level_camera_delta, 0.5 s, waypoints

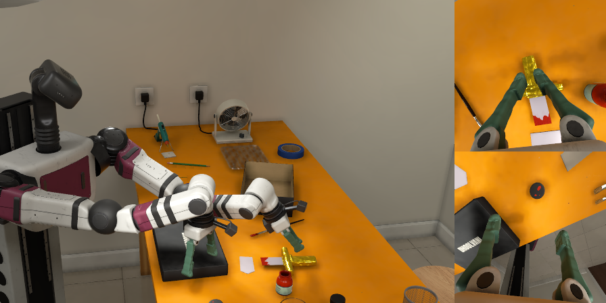R -42 878 1278, 0 100 0, -53 0 -85, 100. L 236 930 1455, 57 82 4, 7 0 -100, 14. Camera 1761, 1 40 92, 100 -3 0

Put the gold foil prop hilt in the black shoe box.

R500500500 L515549502500500500538
